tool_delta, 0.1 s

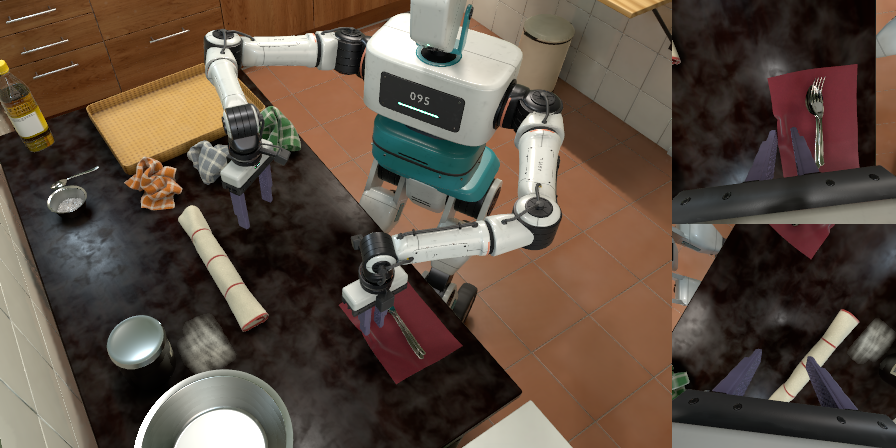R -184 970 860, 0 100 0, -49 0 -87, 82. L 79 1083 624, 0 100 0, 85 0 53, 26. Base. Camera 1897, 0 77 64, 100 0 0

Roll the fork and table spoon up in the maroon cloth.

R548506506500500509460 L493499498500500500500 B500500500
